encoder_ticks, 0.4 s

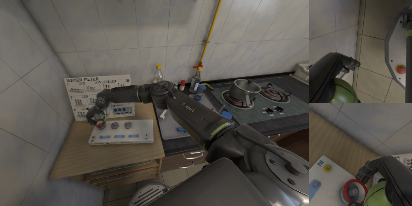R joints 83 -1 -104 52 105 -39 -22, 568 122 911, 1 -1 -100, 38 93 -1, 44, tips 15 16 125, 24 75 125, 6 75 125, -10 40 64, -21 39 59. L joints 23 28 -122 58 58 -36 103, 28 257 487, -76 -24 -61, -39 -59 71, 96, tips 15 12 123, 21 -106 124, 4 -106 125, -13 -107 122, -28 -104 102. Torso joints 472. Base. Head -25 45. Camera 97 -32 1443, 64 -30 -71, -42 -91 0
2989,2036,865,2637,3244,1600,1799,44,15,16,125,24,75,125,6,75,125,-10,40,64,-21,39,59,2314,2366,661,2713,2711,1636,3216,96,15,12,123,21,-106,124,4,-106,125,-13,-107,122,-28,-104,102,472,0,0,2048,1764,2560

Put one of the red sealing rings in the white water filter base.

2964,2030,867,2620,3236,1610,1785,49,15,14,125,24,79,125,6,79,125,-10,40,65,-21,39,59,2314,2366,661,2713,2711,1636,3216,96,15,12,123,21,-106,124,4,-106,125,-13,-107,122,-28,-104,102,472,0,0,2048,1765,2560
